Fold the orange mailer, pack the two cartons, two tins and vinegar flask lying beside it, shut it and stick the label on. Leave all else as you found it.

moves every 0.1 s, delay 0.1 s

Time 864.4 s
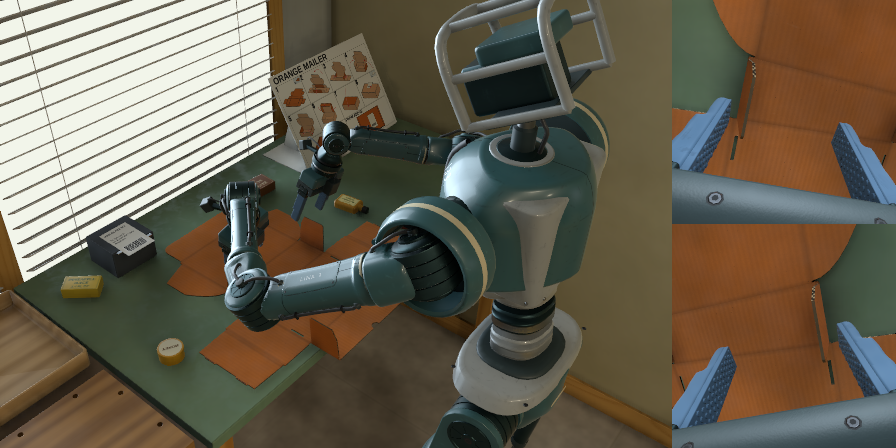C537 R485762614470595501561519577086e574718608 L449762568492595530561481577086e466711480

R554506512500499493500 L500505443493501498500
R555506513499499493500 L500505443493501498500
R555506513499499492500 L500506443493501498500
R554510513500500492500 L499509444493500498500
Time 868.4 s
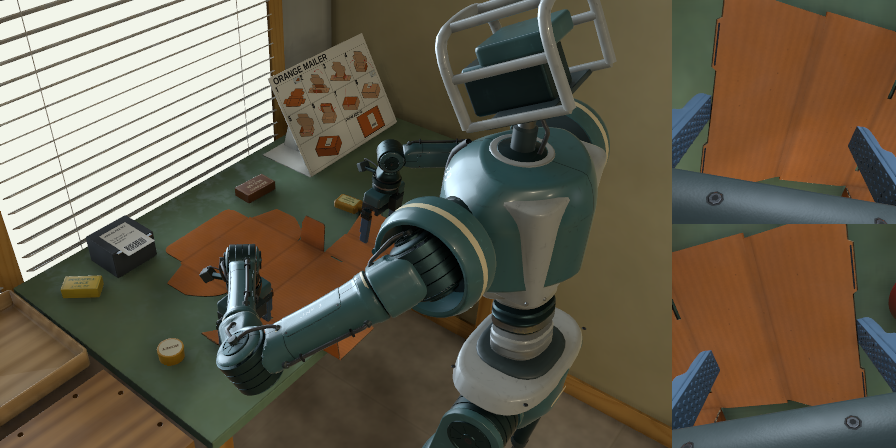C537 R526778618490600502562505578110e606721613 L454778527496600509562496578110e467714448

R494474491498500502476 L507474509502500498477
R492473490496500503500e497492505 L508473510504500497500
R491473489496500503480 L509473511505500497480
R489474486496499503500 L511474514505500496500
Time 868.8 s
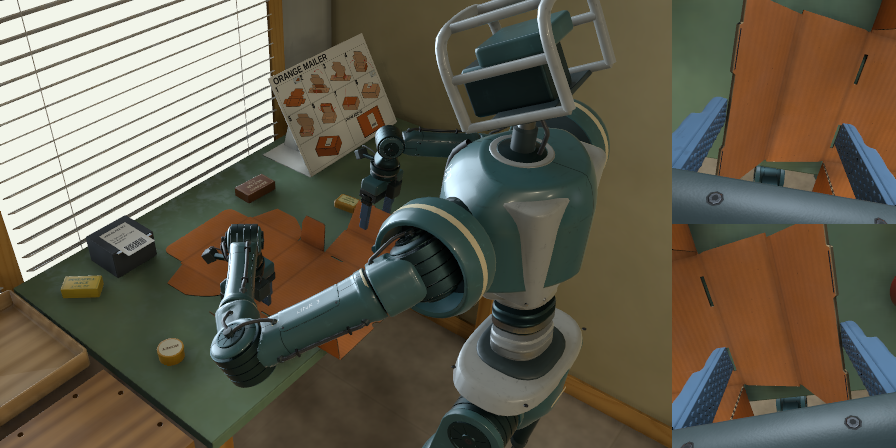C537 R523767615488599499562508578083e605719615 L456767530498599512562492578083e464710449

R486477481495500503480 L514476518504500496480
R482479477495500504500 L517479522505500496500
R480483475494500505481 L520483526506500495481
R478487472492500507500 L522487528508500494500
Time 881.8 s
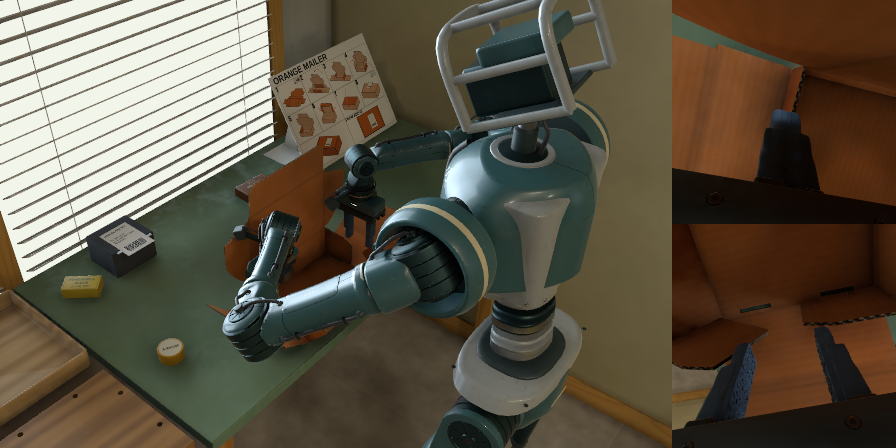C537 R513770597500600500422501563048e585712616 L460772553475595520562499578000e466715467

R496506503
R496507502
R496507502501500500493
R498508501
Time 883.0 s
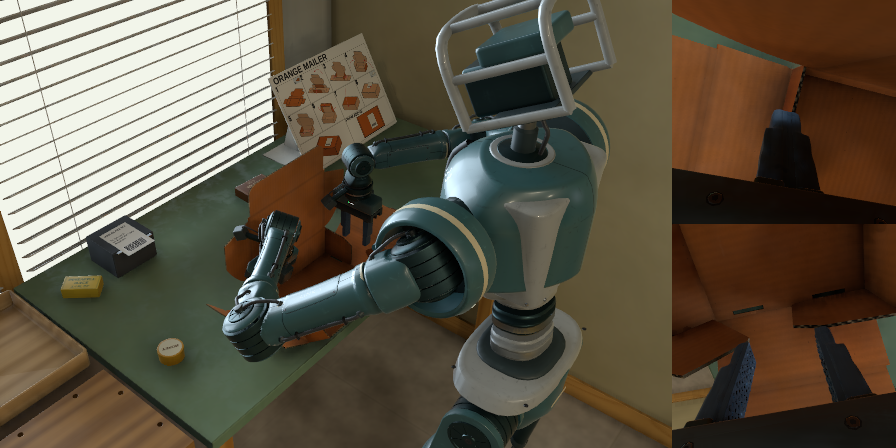C537 R512768598500600500422500563049e584711617 L460772553475595520562499578000e466716467

R522484482
R524496478
R521510481
R515519486
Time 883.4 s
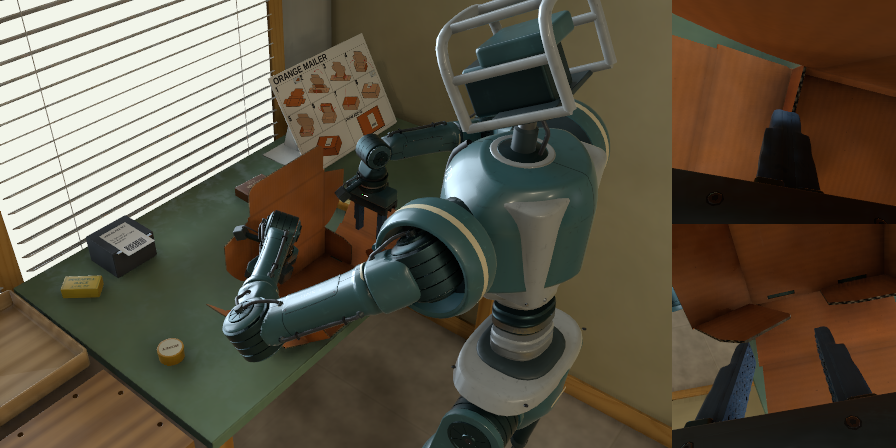C537 R520761591500600501423499563049e590708619 L460772553475595520562499578000e466716467

R507519493
R500513500
R492506506
R488503510
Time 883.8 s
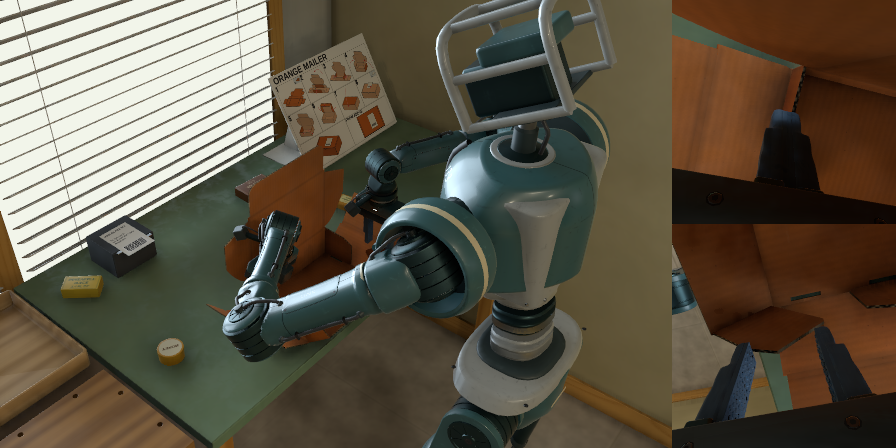C537 R524767587500600501423500563049e592711618 L460772553475595520562500578000e466716467

R485504512
R485505513
R485507512
R485508512
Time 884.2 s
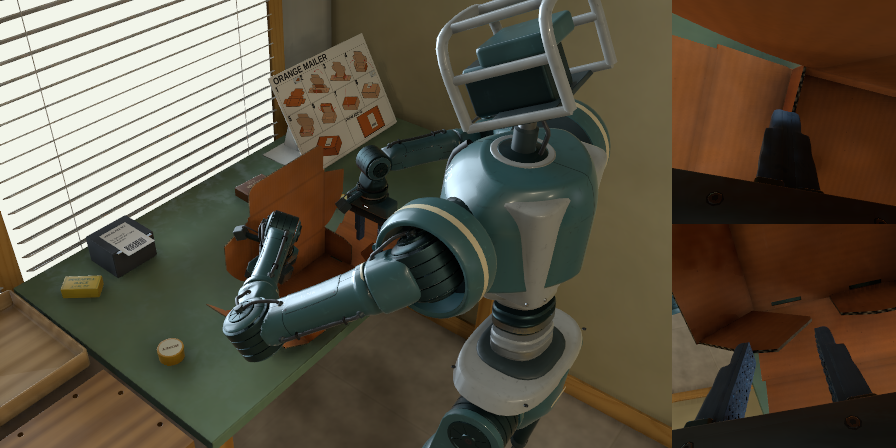C537 R519767592500600500423500563049e589711618 L460772553475595520562499578000e466716467

R486510511
R486511511
R487512511
R489513509500500500493
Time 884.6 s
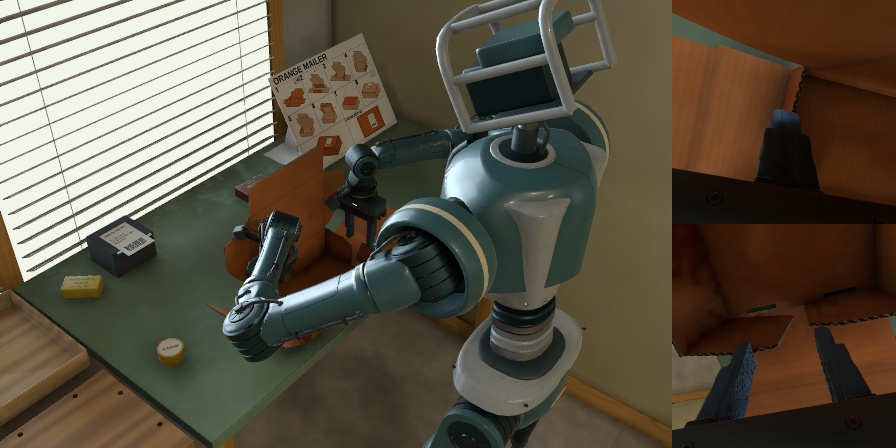C537 R513770597500600500423500563048e585711616 L460772553475595520562499578000e466716467

R493512506
R498510501
R500507500
hold
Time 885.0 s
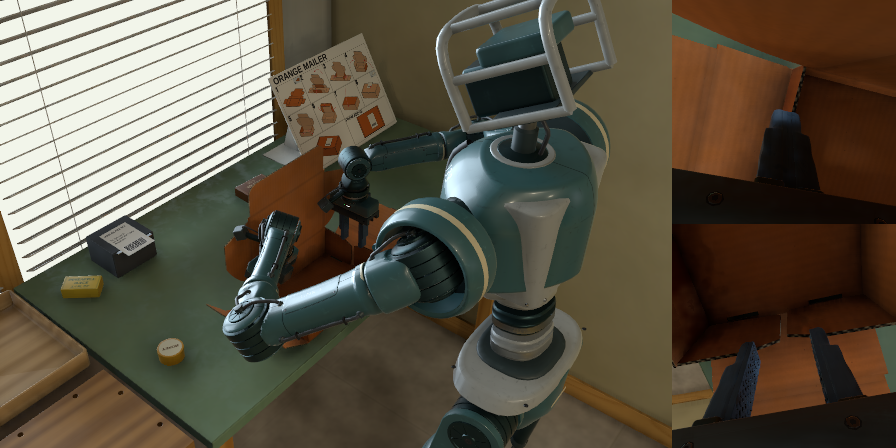C537 R510773599500600500423500563041e582712615 L460772553475595520562499578000e466716467

hold
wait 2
L499487489500500497536
L496468478502500494500
L490464465504501492500
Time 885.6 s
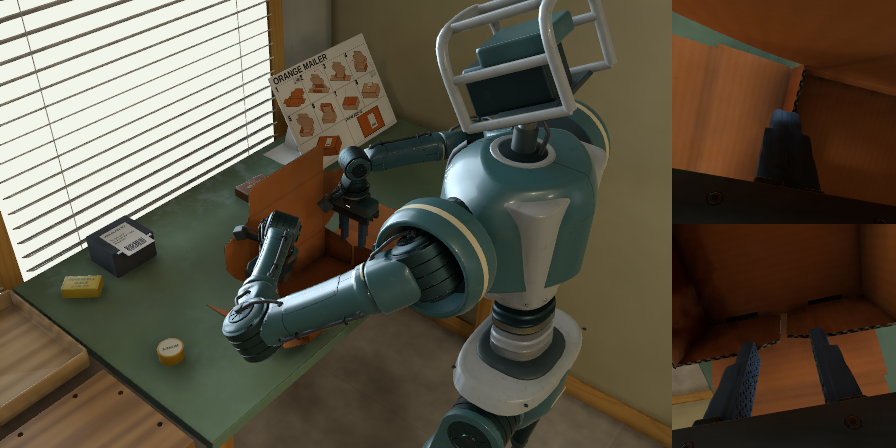C537 R510773599500600500423501563041e582712615 L461771551477595520562499578003e466715465

L486476454505501491500
L481488448505501491500
L477494448505501491500e505476442
L472503451504501491500
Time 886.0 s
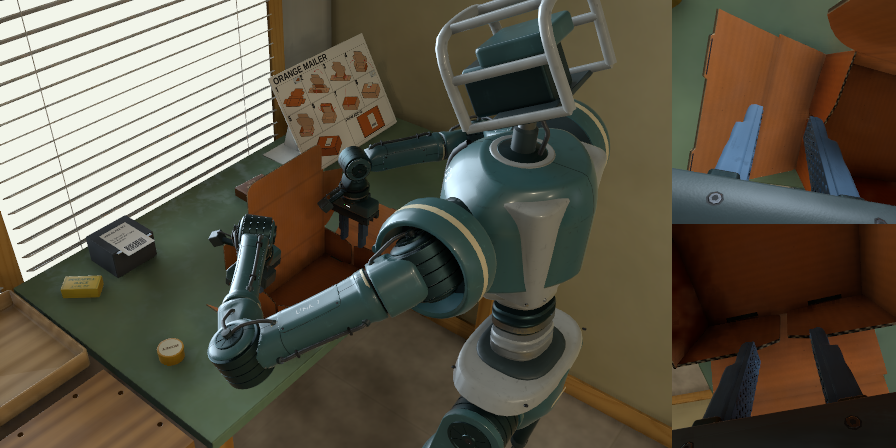C537 R510773599500600500423500563041e583712615 L456760536487596526562488577034e464708444

L469513458504501492500
L477532473503501495500
L489541489501500497509
L511520513502500497500
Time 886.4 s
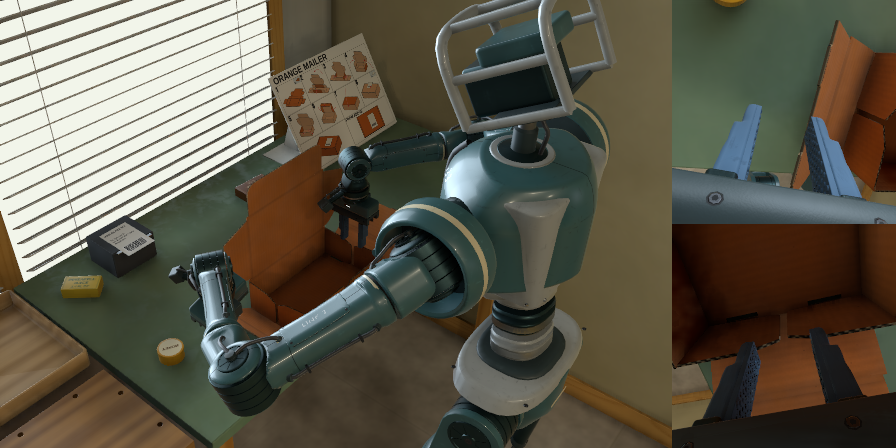C537 R510773599500600500423500563041e583712615 L444765516499594533561475575036e468702428

L525489532504500497517
L527477535504500497500
L522483528504500497509
L519490524504500496500
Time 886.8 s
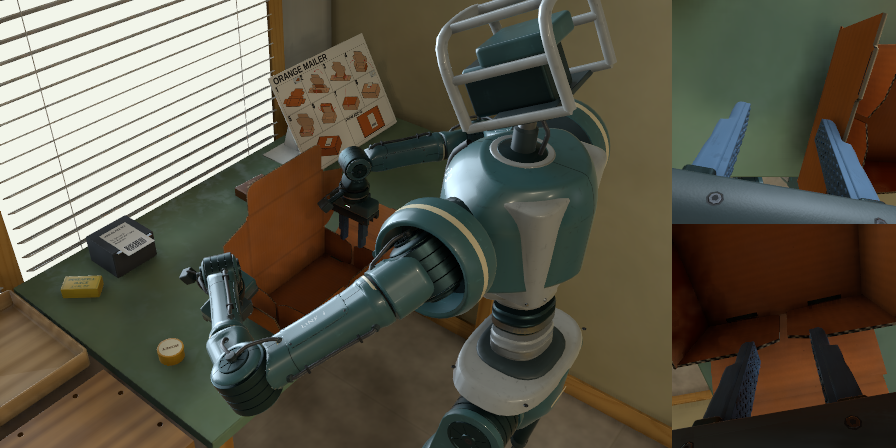C537 R510773599500600500423500563041e582712615 L451765525503593537560469574053e467705432

L520494525504500496509
L519496525505500496500
L520500525505500496509e499507513
L520505524505500496500
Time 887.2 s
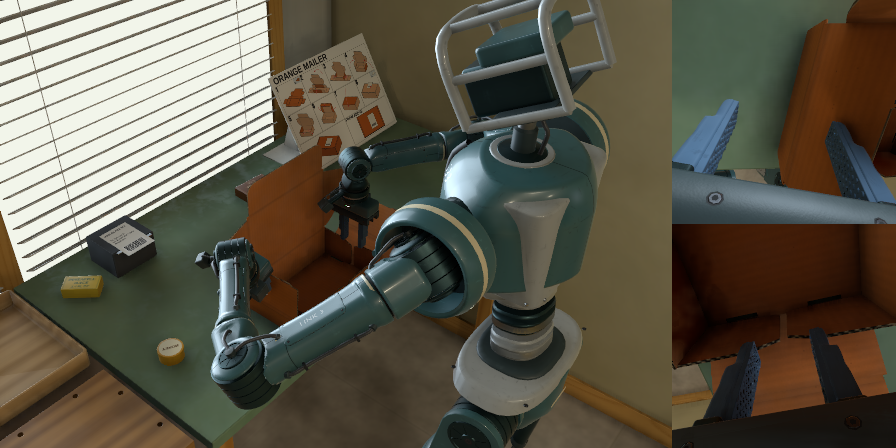C537 R510773599500600500423500563041e583712615 L459762535508590543558461571070e467708437

L519509524505500496510
L516512520504500496500
L513512517504500497489
L513511517501500499500
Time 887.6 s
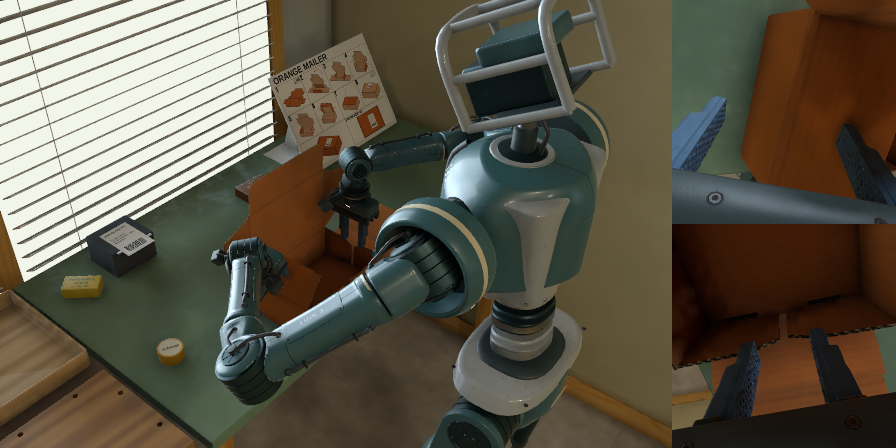C537 R510773599500600500423500563041e583712615 L467765544513586549556453568088e467713443

L515510519498500501483
L514507517497501502500
L510506513497500503500
L506506508494500506500
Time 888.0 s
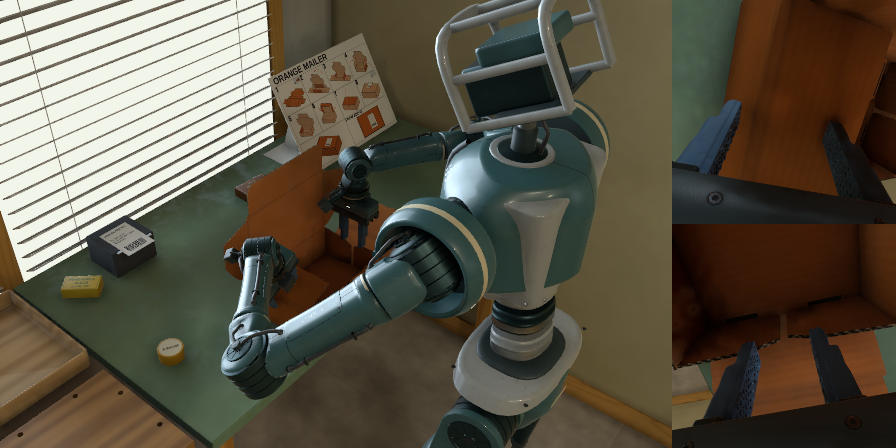C537 R510773599500600500423500563041e583712615 L472769550513586549555453568066e468717450

L505509506489500508500
L505512505486500510500
L504514503486500511497
L502514502486501512497
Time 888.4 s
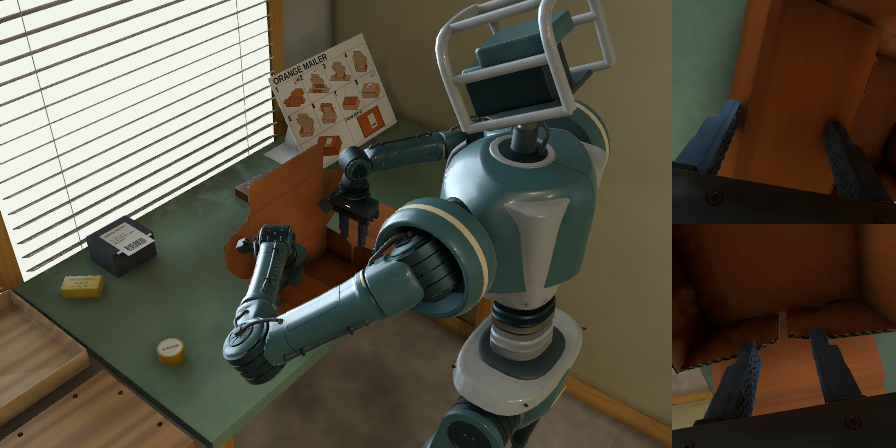C537 R510773599500600500423500563040e583712615 L474771553503593536560470574067e468718459

L501516501485500511493
L500517501488500509500
L500519500492500507489e504502517
L498519497495500504500
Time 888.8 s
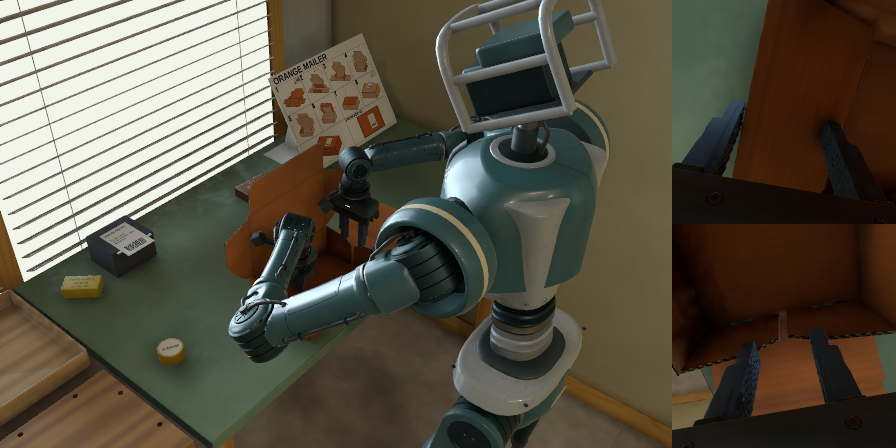C537 R510773599500600500423500563040e583712615 L474777553487598517563495577061e469718470

L498518496498500501486
L497519495
L497518495500500499490
L495515494500500500491
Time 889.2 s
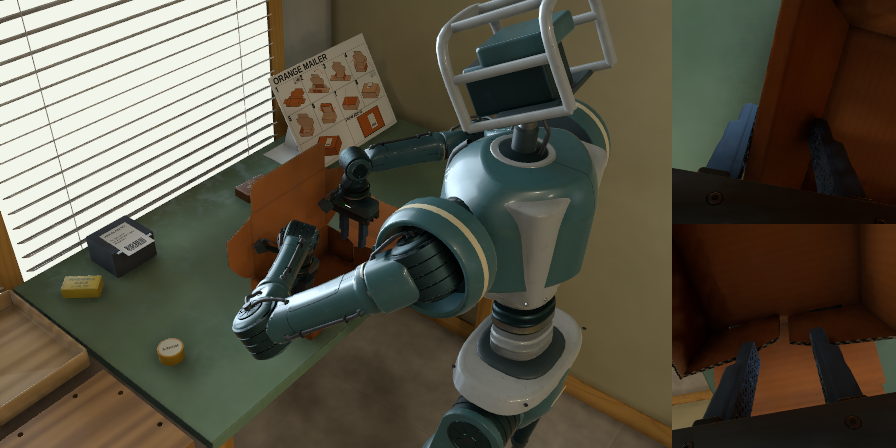C537 R510773599500600500423500563041e583712615 L473783552484598513563500577041e470719471

L496513495500500500494
L496510496
L495509496
L495506495498500501497
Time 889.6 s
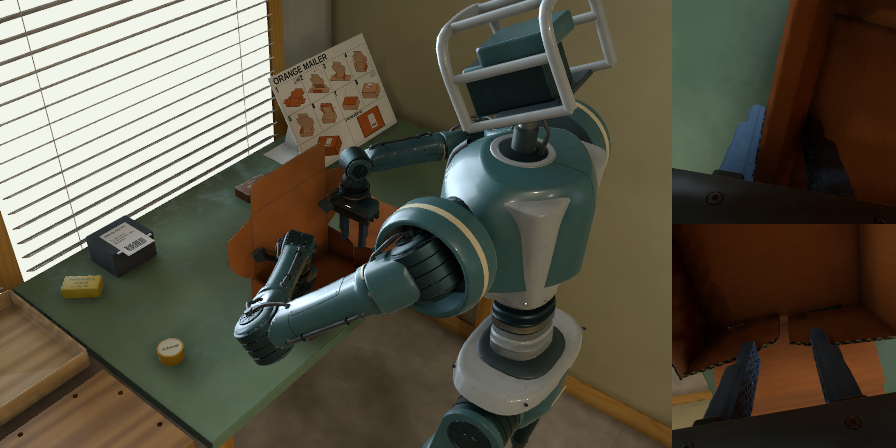C537 R510773599500600500423500563041e583712615 L473786551484598514564499577031e470721470

L495503495498499501483
L493502493
L492501491498499501490
L492500491498500501490
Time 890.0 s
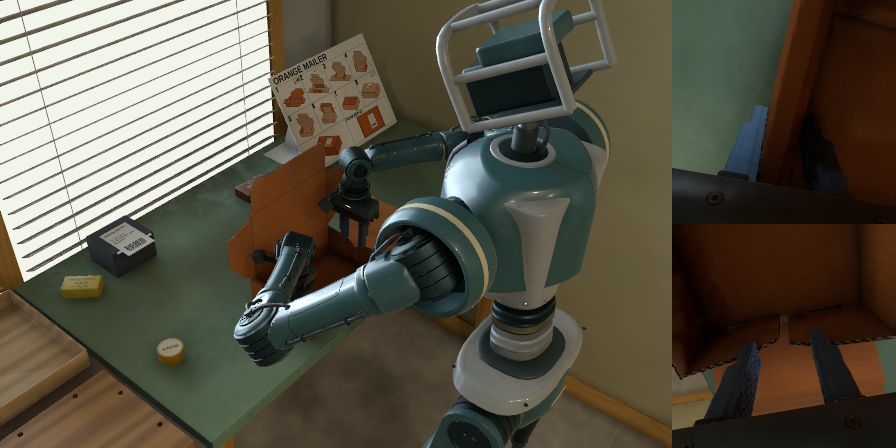C537 R510773599500600500423500563040e583712615 L472787550485598515563498577025e470721469

L494499493498500501490
L495499496498500501490
L496498498498500501490
L497499498498500501491
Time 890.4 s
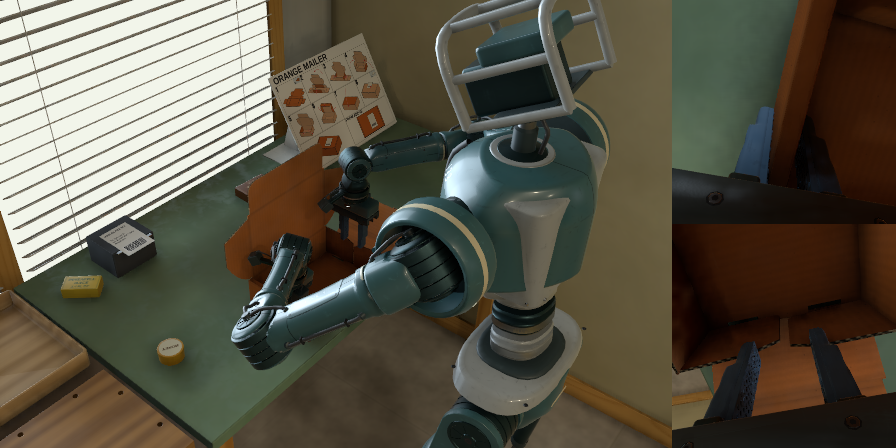C537 R510773599500600500423500563040e583712615 L471786548485598515564498577017e470720467

L498500499499499501493
L499500500499499501494
L499500500499500500495
L499500500499500500495
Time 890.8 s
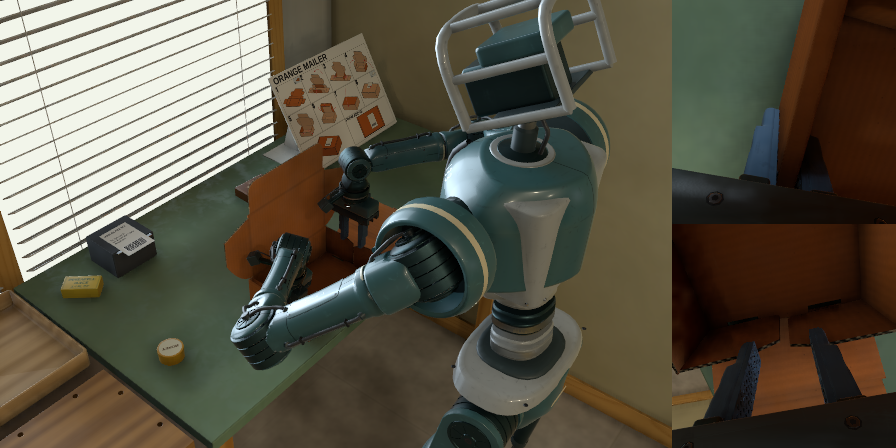C537 R510773599500600500423500563040e583712615 L470786548484598514563499577010e469720467

L499500501500499500495
L500500501500499500500
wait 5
L501500502
hold
hold
L500500502500500500507
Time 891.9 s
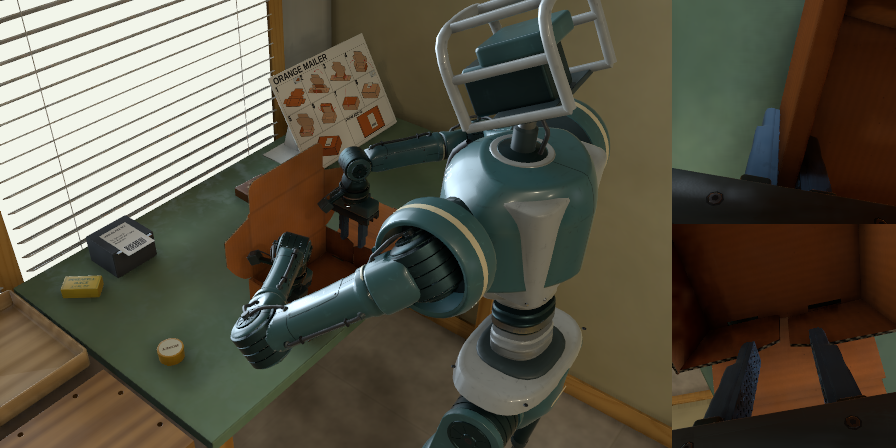C537 R510773599500600500423500563040e583712615 L470786548484598513564500577009e469720467

hold
L500503502
L501508501
L501512501
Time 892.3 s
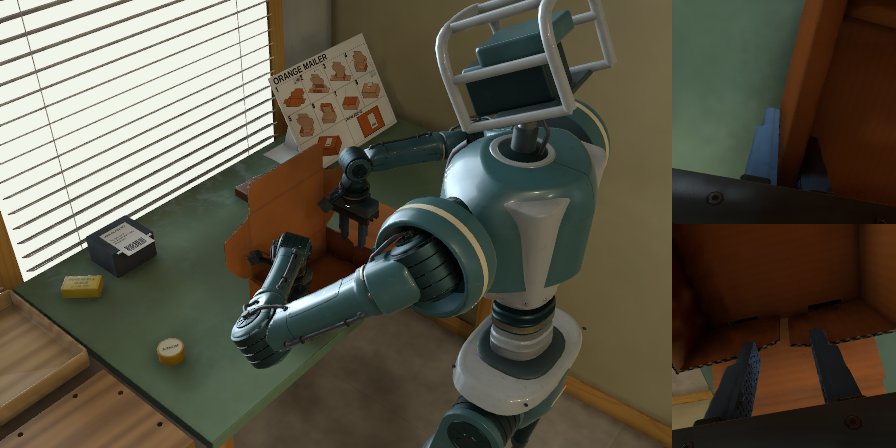C537 R510773599500600500423500563040e583712615 L470786548484598513564500577009e469720467

L501516500
L501516500
hold
hold
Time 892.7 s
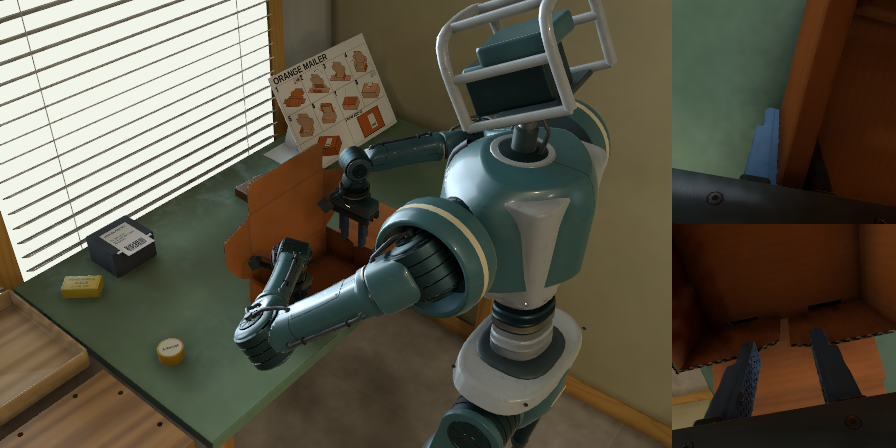C537 R510772599500600500423500563041e583712615 L470790548484598513564500577010e470721468

hold
R506485502497511501496
R510465504495523503500
R513459511494531504500
R517470516493534504500
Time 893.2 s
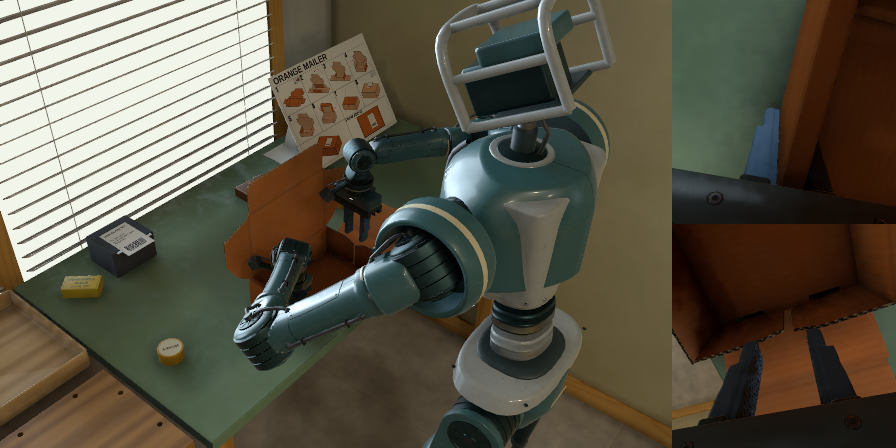C537 R512766600497600497434500575036e586710617 L470790548484598513564500577009e470721468

R520481521492536504500
R521488523492536505500e538493507
R521492524492536505500e539491506
R521494525493536504500e538493503
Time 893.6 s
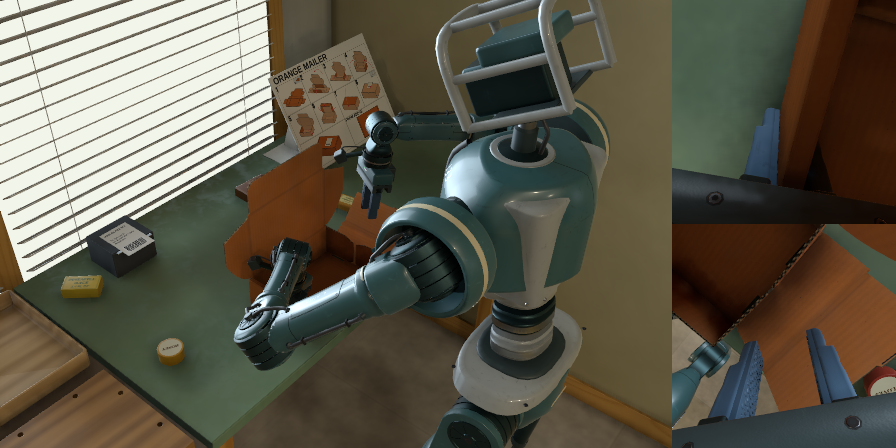C537 R520756607488599491478506597036e601708621 L470790548484598513564500577009e470721468

R521498528493536504500e538494500
R522503530492536504500
R523509532492536505500
R522516532493534505500
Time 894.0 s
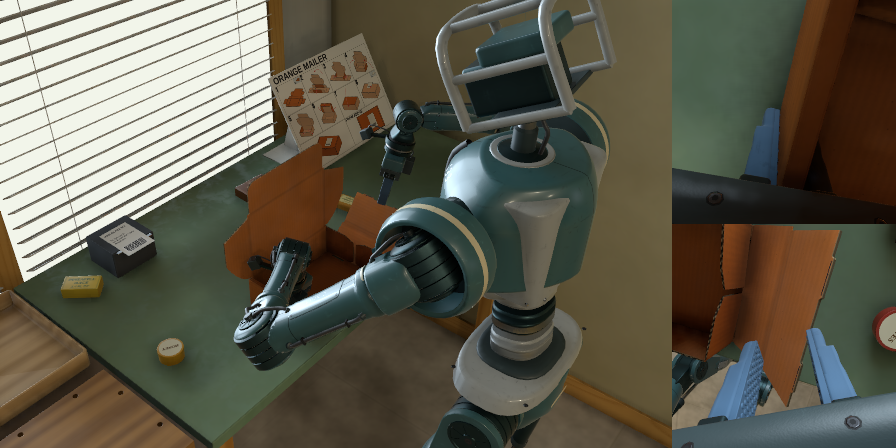C537 R529755619476597490529517594036e617705621 L470790548484598513564500577009e470721468

R515530523495525503500
R504539509497515502510
R486520486497506502500
R472493468496501504515
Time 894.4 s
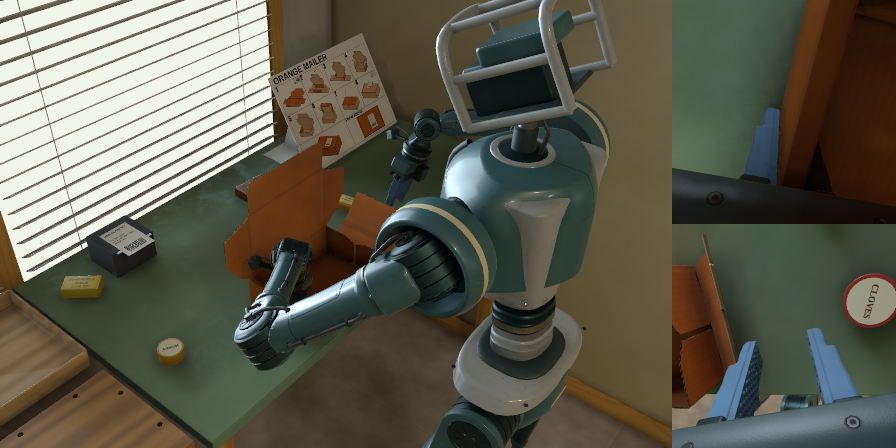C537 R535766628468594493560526575042e626705619 L470790548484598513564500577009e470721468

R470483465495500505500
R476488470494500504513
R478496473494500504500
R478501474494499505512e487509498
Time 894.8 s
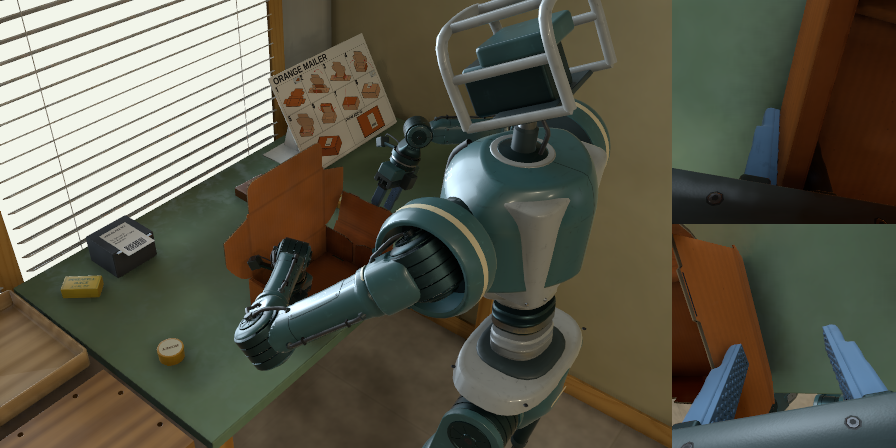C537 R525762615462592487560535572066e620709619 L470790548484598513564500577009e470721468

R479505474495499505500
R480509475495500504512
R483512480494500504500
R486513485495500504491
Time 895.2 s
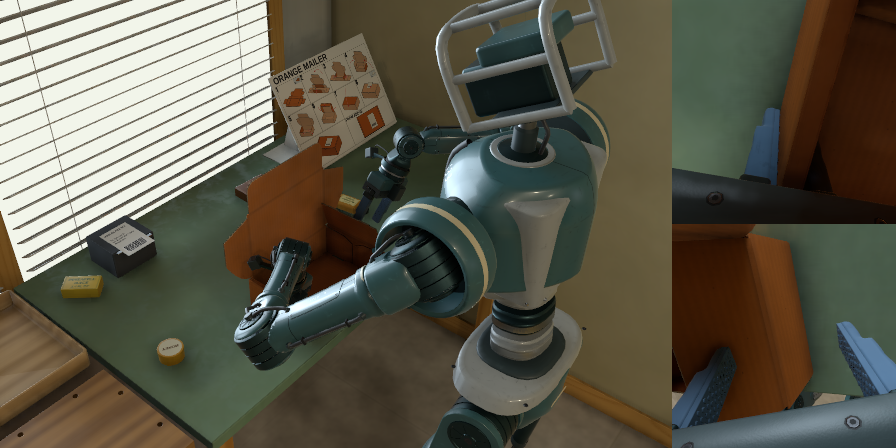C537 R517763606457588481557543570081e615714617 L470790548484598513564500577009e470721468

R486511484498500502500
R485510482501500499483
R486508484503500498500
R489505488503500497500
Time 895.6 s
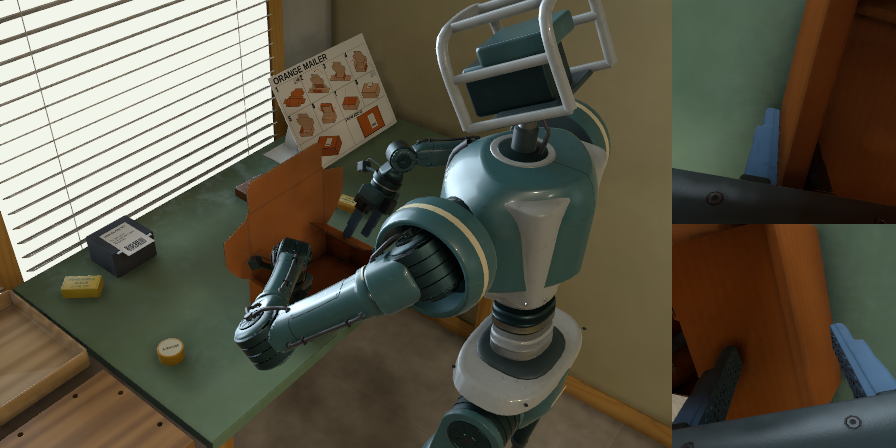C537 R511768598454586477556548567071e610719615 L470790548484598513564500577009e470721468

R494506492507500494500
R496509496511500491500
R497511497514500489500
R497513498514500488500
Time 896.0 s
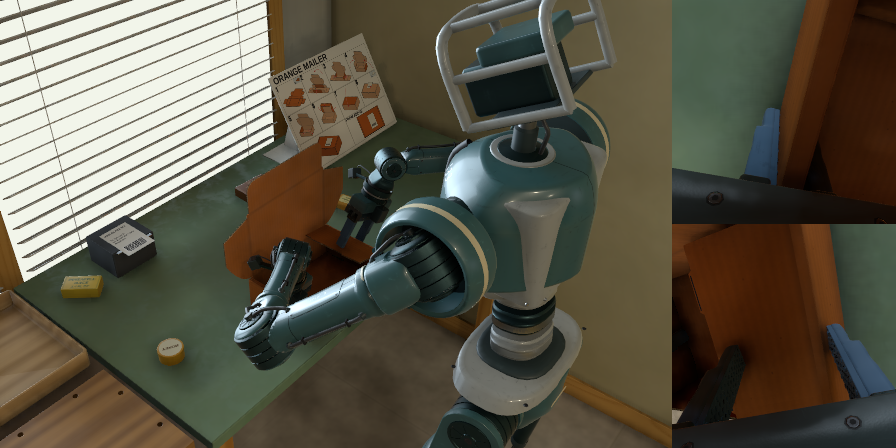C537 R507770594459590484559539571067e602721614 L470790548484598513564500577009e470721468

R498515499514500488500
R499516500514500489493
R500518501512500491500
R501518502508500493485
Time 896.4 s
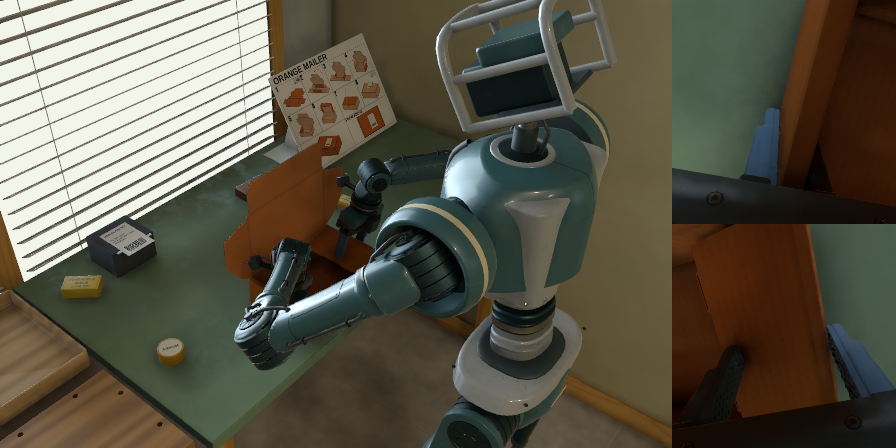C537 R507775593477597506563510577065e591722611 L470790548484598513564500577009e470721468

R501519502504500496500
R501520502500499499485
R503519502e504502500
R503518501498499500487
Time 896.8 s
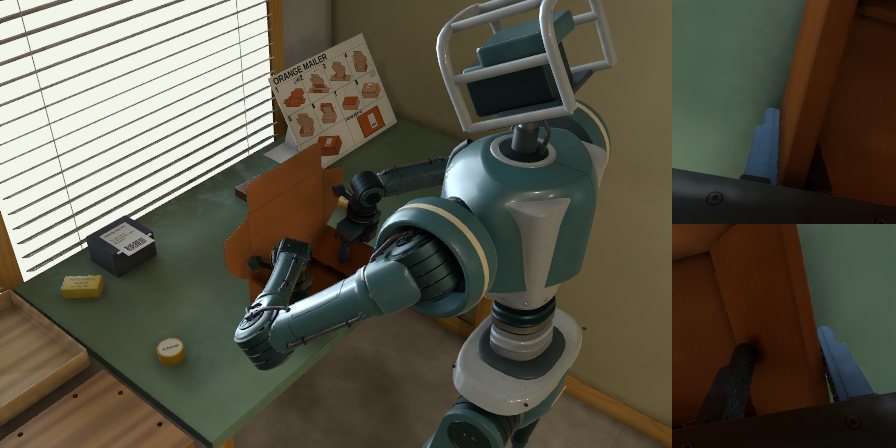C537 R508780595484598515564499577050e588723609 L470790548484598513564500577009e470721468

R503517502
R502516501499499500493
R502514501
R502512500
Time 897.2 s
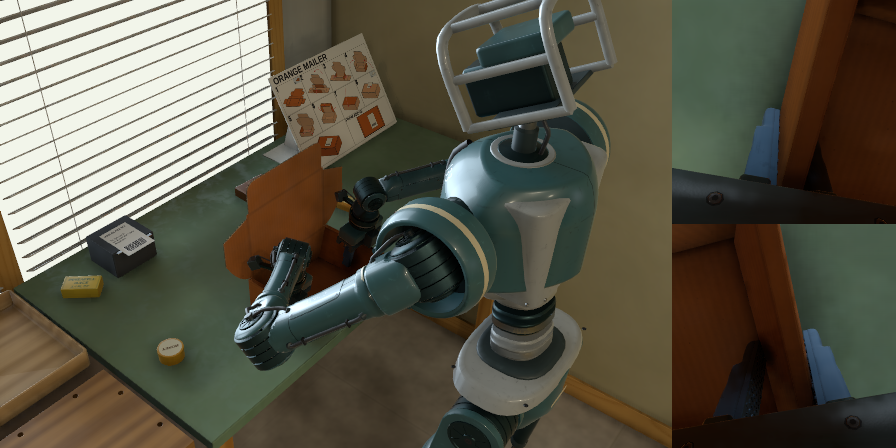C537 R509786597484598514564499577031e590724610 L470790548484598513564500577009e470721468

R502508501
R502503502499500499490
R504501504499500499490
R505500506500499499490
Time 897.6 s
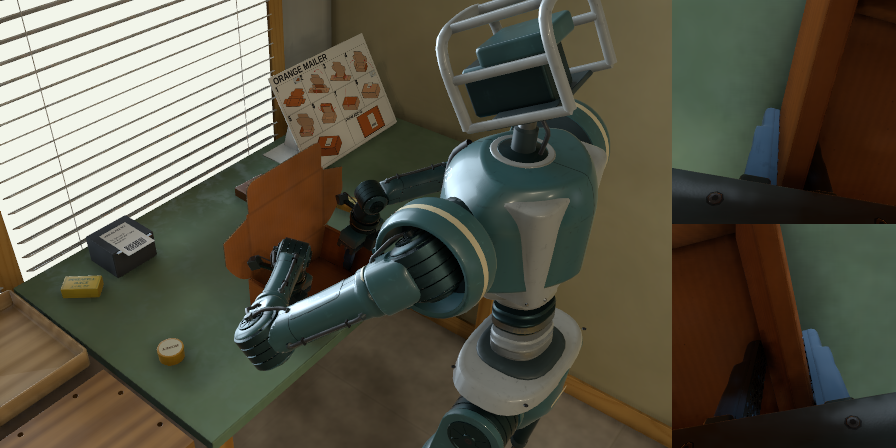C537 R510787597483598514564500577030e590724609 L470790548484598513564500577009e470721468

R505499506501499498490
R505498505501500498490
R504498504501500499490
R503498504501499499490
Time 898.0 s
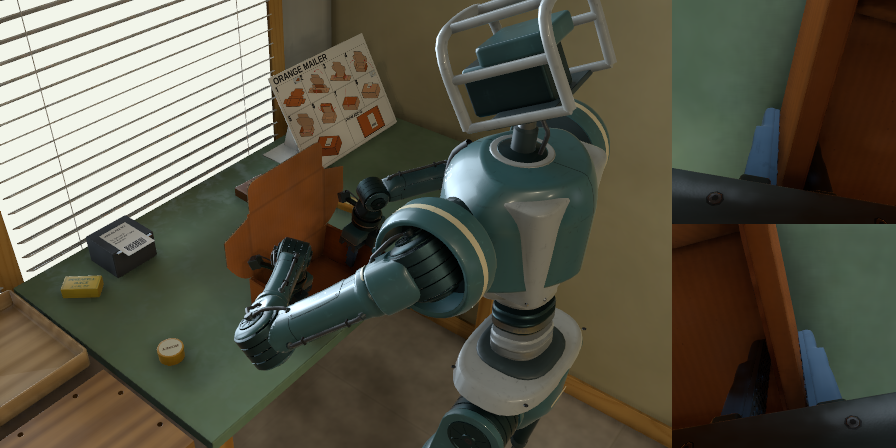C537 R511787598483598512564501577023e592724610 L470790549484598514564499577009e471722468

R502499503502499499490
R501499503502500499490 L499506497
R500500502501500499491
R500500501501499499492
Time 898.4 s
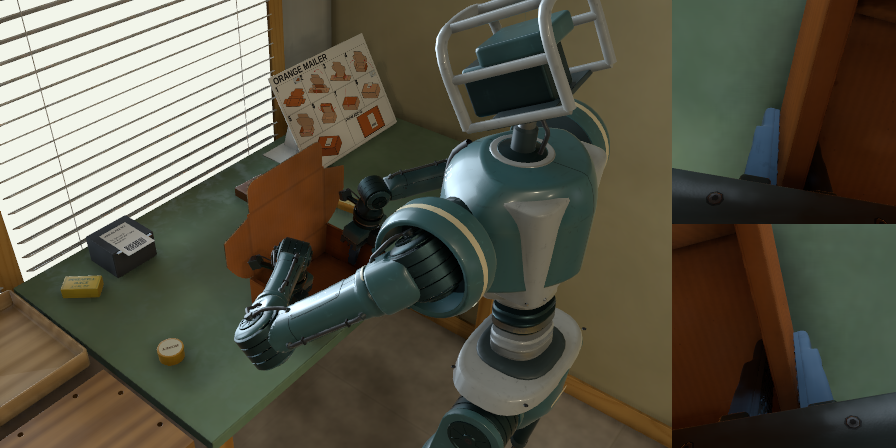C537 R511786599483598513564501577017e592723611 L470790549484598514564499577009e471722468

R500500501501499499493
R500500500500499500494
R499500499500500500494
R499500499500500500495
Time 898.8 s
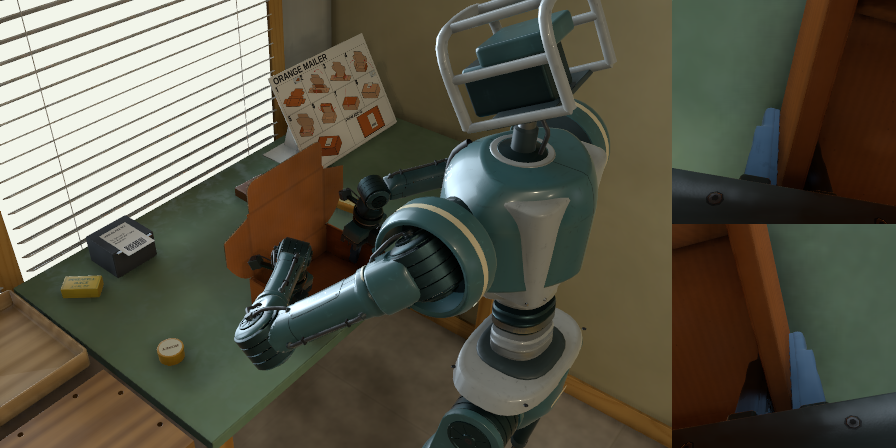C537 R512786599484598513564500577010e592723611 L470790549484598514564499577009e471722468

R499500499500499500518
hold
hold
hold
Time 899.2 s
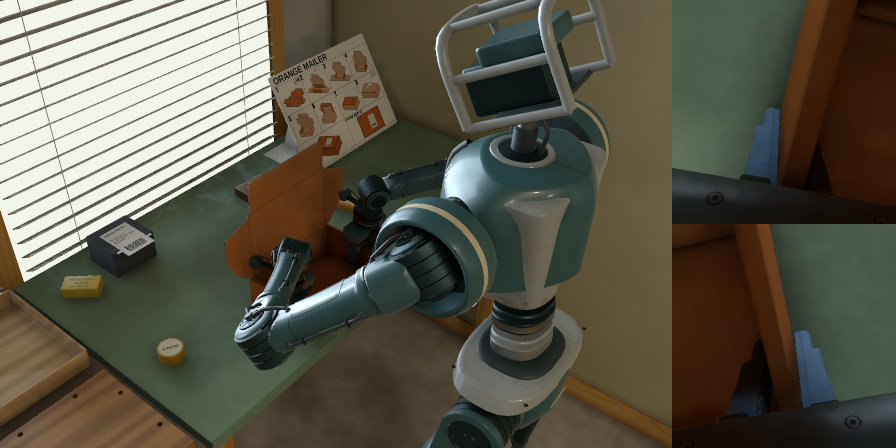C537 R512786599484598513563500577024e592723611 L470790549484598514564500577009e471722468

R498502499
R496507496
R495509493
R497505496
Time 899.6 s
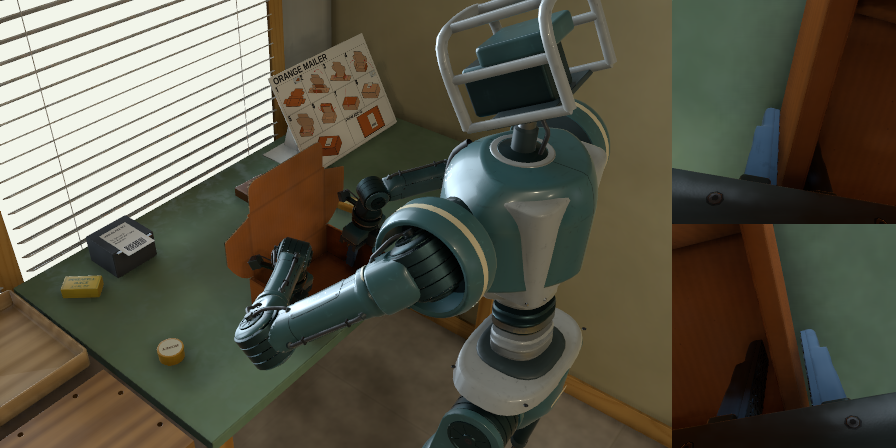C537 R511786599484598513563500577028e591724610 L470790549484598514564500577009e471722468

R499499499500500500485
R501498502
R502497503500500500474
R501496501
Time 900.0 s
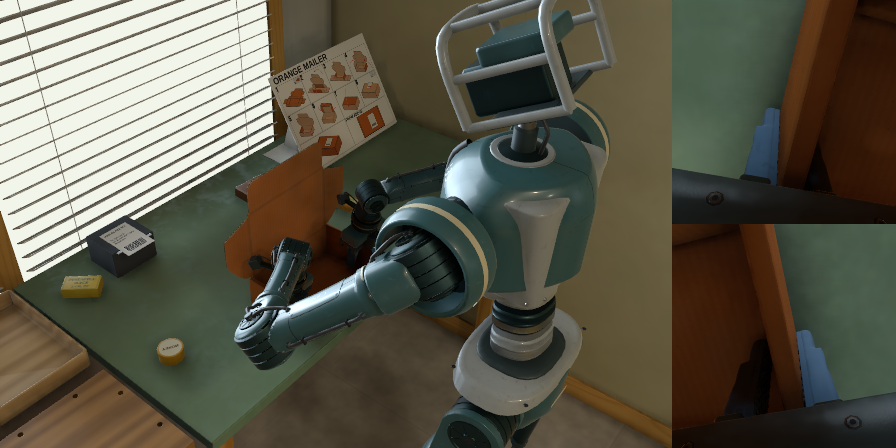C537 R511788598484598514564499577022e591724610 L470790549484598513564500577009e471722468

R500496500
R500496499
hold
R499497499
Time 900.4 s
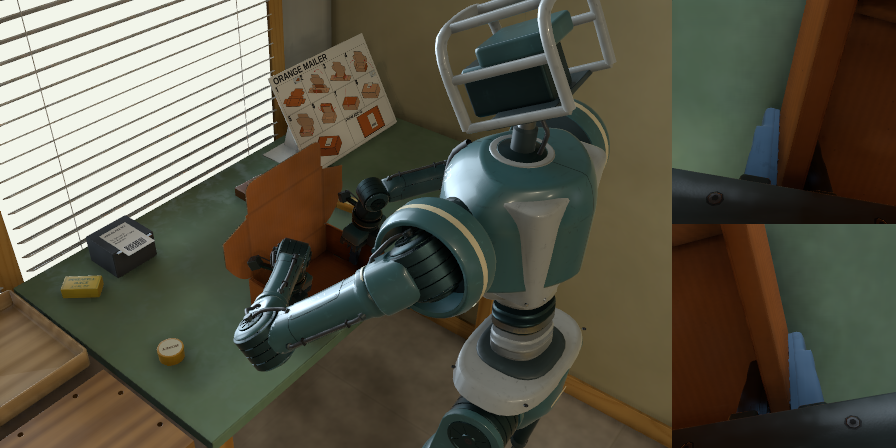C537 R512787599485598515564498577009e592724610 L470790548485598514564499577009e470722467

hold
hold
hold
R499498500498499502508
hold
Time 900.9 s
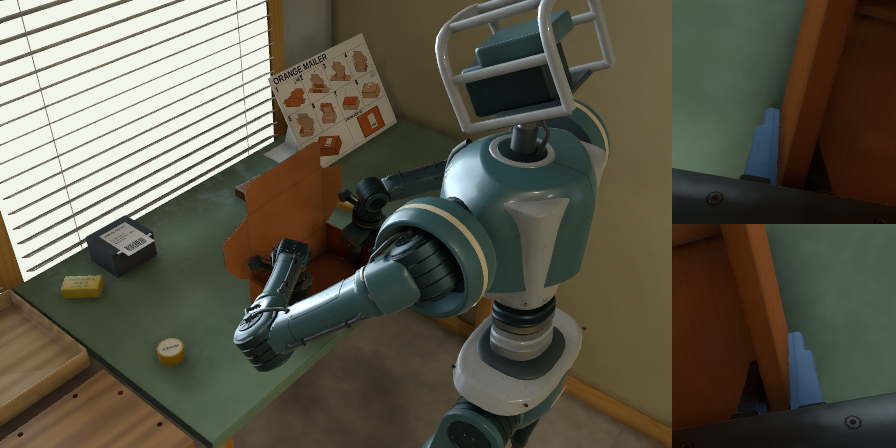C537 R512786599485598515564498577009e591724610 L470790548485598515564498577009e470722467

R499501499
R500506499
R500510499
R500513499
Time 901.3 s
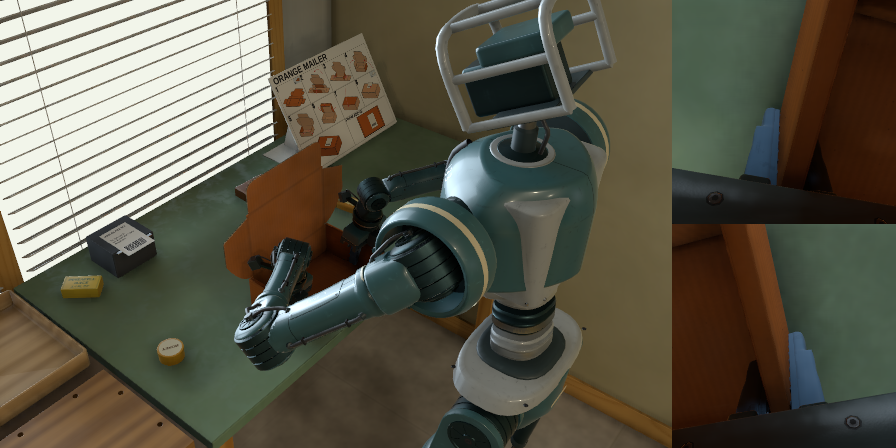C537 R512788599484598514564500577010e592724610 L470790549484598513564500577009e471722468

R500512499
R501510498
R501507498
hold
